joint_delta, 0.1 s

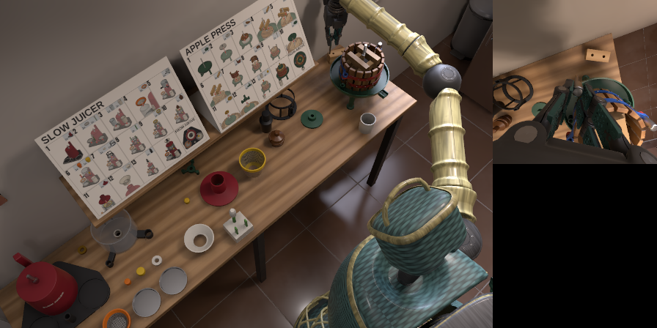R joints 101 42 89 54 -87 -100 39, 946 -476 992, 0 -1 -100, -46 -89 1, 17. Torso joints 522. Base. Camera -47 446 2323, 45 -22 -87, -52 -85 -5

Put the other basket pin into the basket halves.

R516510503547517487675483
